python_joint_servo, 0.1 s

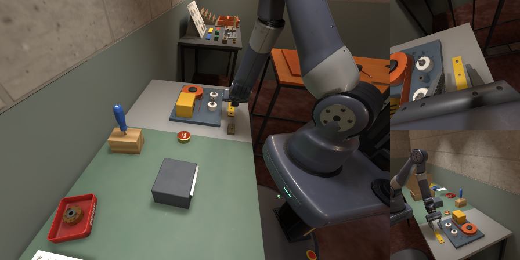R joints 59 50 118 -123 41 -13, 163 -413 65, -22 -70 -67, -96 29 1, 54. Torso joints 541. Base. Camera 485 276 534, -15 -72 -68, -98 17 3
arm.servo_j([1.033, 0.881, 2.067, -2.141, 0.713, -0.229])
arm.gripper.move(0.054)
torso.move(0.541)
base.move(0.000, 0.000, 0.000)

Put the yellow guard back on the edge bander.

arm.servo_j([1.030, 0.909, 2.052, -2.112, 0.728, -0.218])
